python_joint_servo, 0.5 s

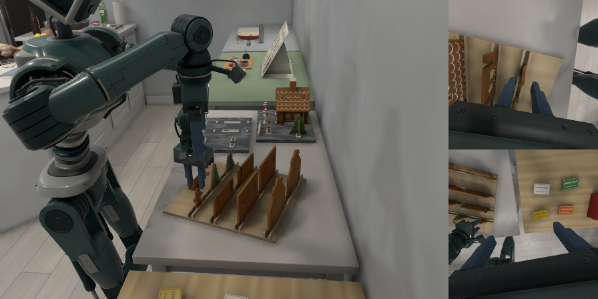R joints 121 69 -98 104 -74 107 -144, 401 -359 386, 0 0 -100, 0 -100 0, 110. L joints 84 -3 -106 88 -96 74 -23, 360 -96 105, 0 0 -100, -90 44 0, 30. Torso joints 481. Base. Camera 455 -1082 722, 0 89 -46, 100 -2 -4
right.servo_j([2.107, 1.212, -1.710, 1.819, -1.294, 1.875, -2.506])
right.gripper.move(0.110)
left.servo_j([1.468, -0.055, -1.856, 1.543, -1.673, 1.288, -0.400])
left.gripper.move(0.030)
torso.move(0.481)
base.move(0.000, 0.000, 0.000)

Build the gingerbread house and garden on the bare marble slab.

left.servo_j([1.441, -0.057, -1.877, 1.522, -1.694, 1.266, -0.404])
